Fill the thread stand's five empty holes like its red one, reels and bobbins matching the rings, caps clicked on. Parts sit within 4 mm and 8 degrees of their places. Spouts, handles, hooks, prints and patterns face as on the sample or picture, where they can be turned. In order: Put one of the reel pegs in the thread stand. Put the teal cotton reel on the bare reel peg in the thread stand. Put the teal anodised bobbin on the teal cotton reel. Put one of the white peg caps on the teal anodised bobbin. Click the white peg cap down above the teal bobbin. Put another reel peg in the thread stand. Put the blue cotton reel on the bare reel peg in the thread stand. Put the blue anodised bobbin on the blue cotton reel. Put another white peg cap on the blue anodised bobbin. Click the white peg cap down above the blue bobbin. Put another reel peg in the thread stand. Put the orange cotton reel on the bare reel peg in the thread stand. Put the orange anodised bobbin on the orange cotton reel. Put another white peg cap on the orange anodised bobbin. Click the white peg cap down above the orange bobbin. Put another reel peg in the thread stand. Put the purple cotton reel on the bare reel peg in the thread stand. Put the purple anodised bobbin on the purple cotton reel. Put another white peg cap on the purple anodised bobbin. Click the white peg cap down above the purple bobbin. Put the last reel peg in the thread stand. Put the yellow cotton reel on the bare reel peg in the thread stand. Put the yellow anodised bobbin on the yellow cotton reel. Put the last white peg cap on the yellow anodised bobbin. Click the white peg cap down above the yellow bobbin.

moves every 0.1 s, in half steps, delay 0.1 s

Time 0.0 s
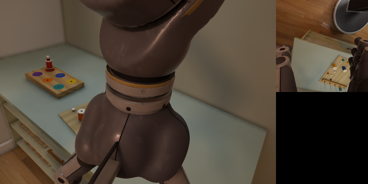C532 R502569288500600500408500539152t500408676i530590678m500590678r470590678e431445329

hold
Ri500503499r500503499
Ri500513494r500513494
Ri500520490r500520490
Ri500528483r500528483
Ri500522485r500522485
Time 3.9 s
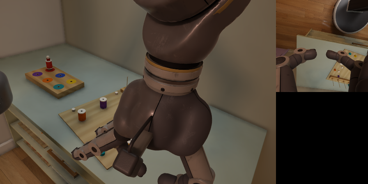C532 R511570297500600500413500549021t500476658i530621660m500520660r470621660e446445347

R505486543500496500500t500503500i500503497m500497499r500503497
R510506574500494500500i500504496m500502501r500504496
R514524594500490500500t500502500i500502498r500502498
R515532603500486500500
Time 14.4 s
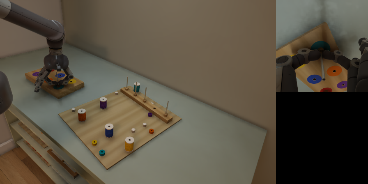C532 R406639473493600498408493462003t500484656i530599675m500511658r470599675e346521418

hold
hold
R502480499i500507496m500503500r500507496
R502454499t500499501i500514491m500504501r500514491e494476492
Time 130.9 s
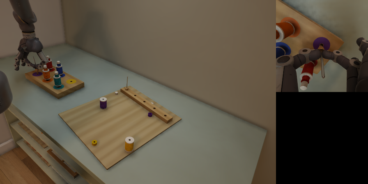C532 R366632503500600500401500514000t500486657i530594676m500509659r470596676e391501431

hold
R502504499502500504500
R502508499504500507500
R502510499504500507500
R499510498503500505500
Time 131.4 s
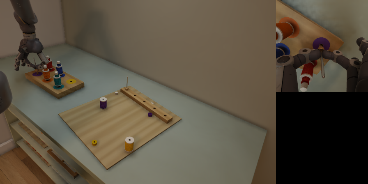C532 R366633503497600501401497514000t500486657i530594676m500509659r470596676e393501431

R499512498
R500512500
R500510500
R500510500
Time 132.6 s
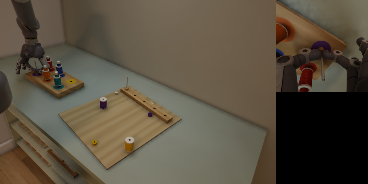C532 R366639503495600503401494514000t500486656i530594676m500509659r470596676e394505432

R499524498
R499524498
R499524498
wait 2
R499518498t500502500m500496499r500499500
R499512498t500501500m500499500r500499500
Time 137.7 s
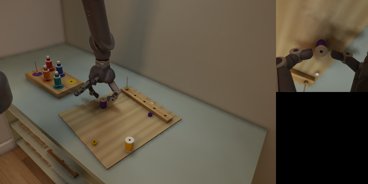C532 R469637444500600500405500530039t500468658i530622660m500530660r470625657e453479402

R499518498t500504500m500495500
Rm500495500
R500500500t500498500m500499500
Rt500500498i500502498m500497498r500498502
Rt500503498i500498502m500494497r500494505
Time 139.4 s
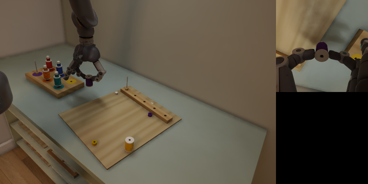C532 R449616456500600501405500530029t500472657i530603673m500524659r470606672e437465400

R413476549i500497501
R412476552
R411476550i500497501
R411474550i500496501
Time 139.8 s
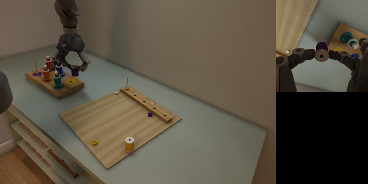C532 R430610467500600500405500530029t500472657i530599675m500524659r470607671e426464405

R411474550
R411476550e450508520
R411476550e450512520
R411476550e454514520
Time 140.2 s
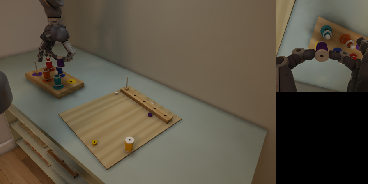C532 R410604478500600500405500530029t500472657i530595676m500524659r470607671e415465409

R413476549e455518522
R414474551
R412478552
R411486550
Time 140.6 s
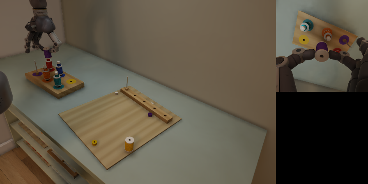C532 R390599490500600500405500530029t500472657i530595676m500524659r470607671e405469413

R413502549
R418518546
R439540535
R464556522501500502500
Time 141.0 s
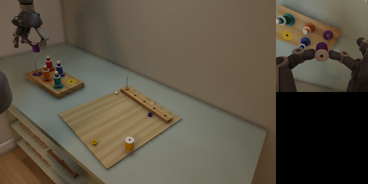C532 R371599501500600500405500530029t500472657i530595676m500524659r470607671e394478420

R485550510
R495532503
R499514498
hold
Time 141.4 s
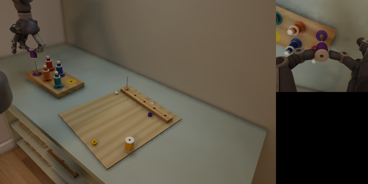C532 R366609504500600500405500530029t500472657i530595676m500524659r470607671e391487424

hold
hold
R501510502
R503520501497500499500
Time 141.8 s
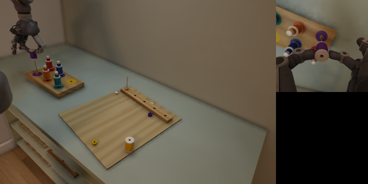C532 R366610503500600500405500530029t500472657i530595676m500524659r470607671e391486424

R503524501
R500524500
R499534498
R500550500
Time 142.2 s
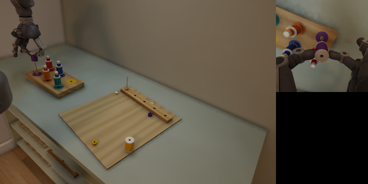C532 R366615504500600499405501530029t500472657i530595676m500524659r470607671e391490426

R502562499
R500560500t500504499m500494499
R500544500t500501500m500498500r500501500
R500530500t500499500m500501500
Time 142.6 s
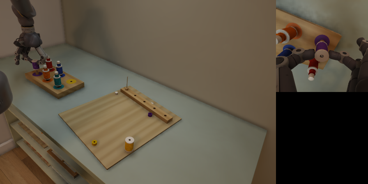C532 R366627504500600498405501530029t500472657i530595676m500525659r470607671e390498429

R502514499t500498500m500502499
Rt500496500m500503499r500500501
Rt500496500m500503500r500498501
Ri500504498r500502499
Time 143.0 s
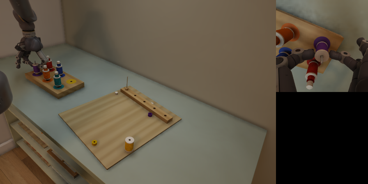C532 R366631504500600499405500530033t500470658i530595676m500527659r470607671e390501430

R500496500i500517491m500502500r500508494
R500480500i500520489r500512492
R500458500i500516490r500516488
R504426498i500514490
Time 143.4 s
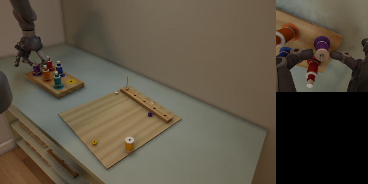C532 R366629504500600499405500530038t500468657i530608669m500529659r470611669e390499430

R511406494t500505501i500512491m500496501r500510492
R534410484500502500500
R563430473500506500500t500502500m500499500
R586460465500508500500t500502499i500499500m500497499r500500499
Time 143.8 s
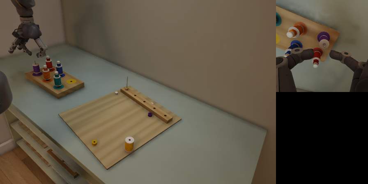C532 R369611502500600500405500531034t500470658i530624657m500527660r470623658e393486424

R598486459498510501500t500502500i500499500m500498500r500501498
R602504457499510503500t500500499i500499500m500497499r500501499
R602514457499510503500t500503499i500496504m500493498r500500499
R602518457501510502500t500500499i500501500m500499500r500505496
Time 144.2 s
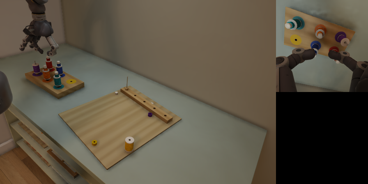C532 R390607493499600500407499537030t500472658i530623658m500525660r470620661e405475418

R602518457501510502500t500501500i500502499m500502501
R602518457501510502500t500500501r500508493
R602518457501510502500r500505496
R600518458501510502500r500502498e551494481
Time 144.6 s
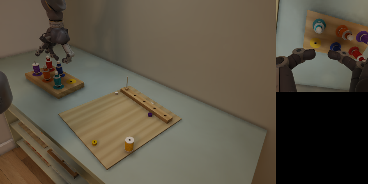C532 R412611484497600501410497544028t500473657i530625657m500524660r470623659e418471413

R600518458501510502500e553496481
R600518458502510504500e558500478
R602518457502510504500
R602518457502510504500
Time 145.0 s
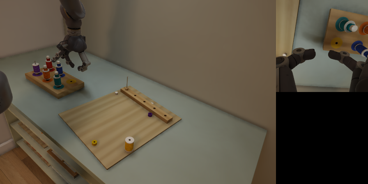C532 R434615474495600503414494551029t500473658i530624657m500525660r470625657e430470409

R599518456501510502500
R601518455501510502500
R602518457502508504500
R602518457502510504500
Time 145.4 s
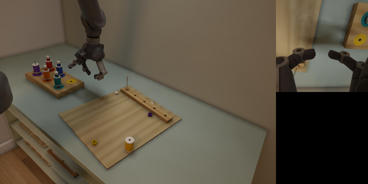C532 R456619465493600505418492557029t500473658i530624657m500525660r470625657e444472402

R600518458503510501500
R600516458503510501500
R600518458501510502500
R602518457501510502500
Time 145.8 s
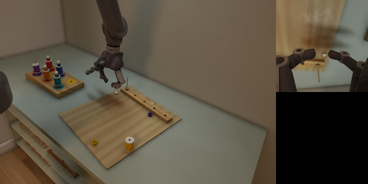C532 R478623455492599507423489563029t500473658i530624657m500525660r470625657e458476395

R600518458503510501500
R600518458503510501500
R599518456503510501500
R602520457502508499500
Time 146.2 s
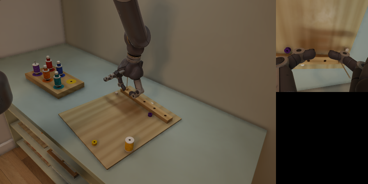C532 R500627446490599509428487568029t500473658i530624657m500525660r470625657e470483387

R598522459500508500500
R581532465500506500500
R563542473502504499500
R536540483
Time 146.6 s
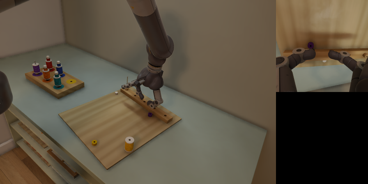C532 R521632437490599510432486572029t500473658i530624657m500525660r470625657e480493380

R515530494
R503516501
hold
R499500498
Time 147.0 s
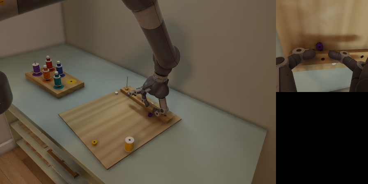C532 R526639435491599511433486573029t500473658i530624657m500525660r470625657e483500379

hold
hold
hold
R501520502498500501500
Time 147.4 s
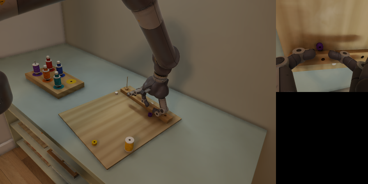C532 R526639434491599511433486573029t500473658i530624657m500525660r470625657e483500379

R501538502t500505500m500496500
R499542503m500495500
R500532500t500505500
R499518498t500504500m500495500
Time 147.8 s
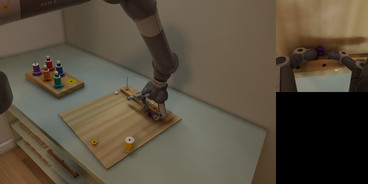C532 R526646435490599510433486573022t500476658i530624657m500522660r470625657e484505381

Rm500495500
Rt500503500m500495500
Rt500499499m500499499r500499501
Rt500501498i500497503m500496497r500495505
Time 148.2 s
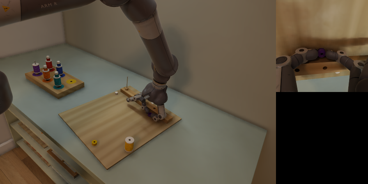C532 R526648434491599510433486573016t500479658i530624657m500518661r470625657e484507381

Ri500492507r500493506
R500496500t500504499i500490508m500494498r500493506
R500478500t500503499i500491507m500495499r500490508
R498458501i500493505m500497500
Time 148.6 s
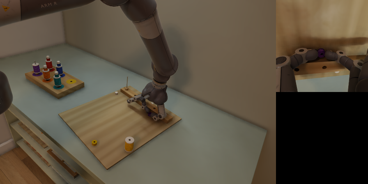C532 R526647435490599510433486573014t500479657i530616664m500516659r470617664e484506381

R483434507t500504499i500493505m500496499e478442505
R461418516498502501500i500492505m500496498r500497502
R434430529498504501500i500493504m500495498r500497502
R412454538i500495503
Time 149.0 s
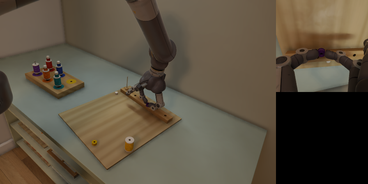C532 R521632437491599510434486574013t500480658i530607670m500516660r470610669e480494381

R400472542500502500500t500504498i500494503m500494498r500498501
R397482544500504500500i500494503r500498501
R397486544498504501500r500498501
R397486544i500496502m500494497r500496502
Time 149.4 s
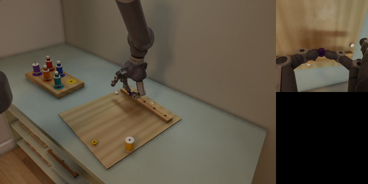C532 R499626446491599510436487575013t500480658i530600674m500516660r470607671e470482387

R397486544498502501500i500496502r500496502
R397488544500504500500r500496502
R397486544500504500500i500497501r500496502
R398486543r500496502
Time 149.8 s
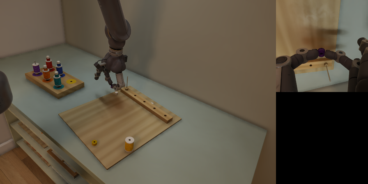C532 R476623456492599510438487577013t500480658i530596676m500516660r470602673e458476395

R397486544501502502500
R397486544500504500500r500496502
R397486544500504500500
R397488544
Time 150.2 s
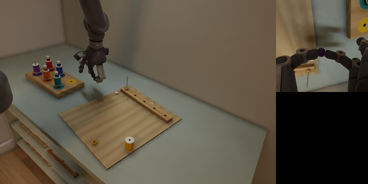C532 R453620466492599510439487579013t500480658i530595676m500516660r470598675e444472402

R398486543498502501500
R398486543498504501500
R397486544500504500500e423496526
R397486544e422498524
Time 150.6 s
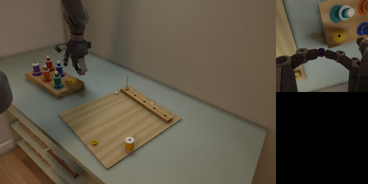C532 R431617476492599509442488580013t500480658i530595676m500516660r470597676e430471409

R397486544500502500500e427502521
R398488543500504500500e433506520
R398488543500504500500e434508517
R397486544500504500500e433512515
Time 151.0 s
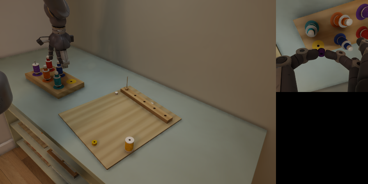C532 R408614486493599509444488582013t500480658i530595676m500516660r470597676e413471414

R397486544e435514514
R398486543502502499500e437516514
R398486543502504499500e440520514
R400490542500504500500
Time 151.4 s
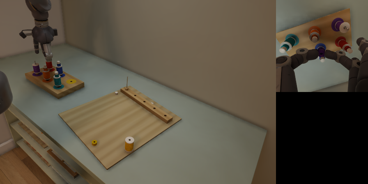C532 R385611496494599510446488583013t500480658i530595676m500516660r470597676e399474417

R411504537
R426520531
R456528519
R483528507
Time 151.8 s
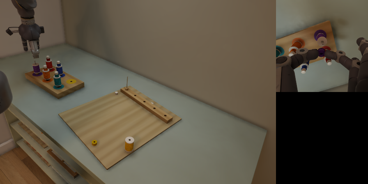C532 R367613504494599509447489584013t500480658i530595676m500516660r470597676e387482421

R500516500
hold
hold
R500500500
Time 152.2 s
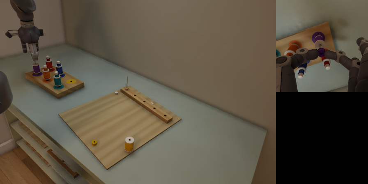C532 R366616504494599510447489584013t500480658i530595676m500516660r470597676e386485423

R500502500499502498500
R496508497495502491500
R493514495492500486500
R494520497
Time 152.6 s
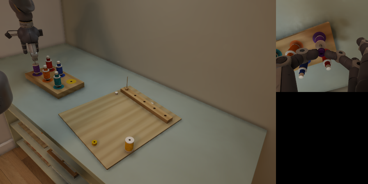C532 R366618504498600507447493585013t500480658i530595676m500516660r470597676e384486423

R499522498498500496500t500503499m500495497r500499500
R504526498t500501500m500498499
R500526500t500499500m500501500r500501500
R498516501t500498500m500503500r500501500
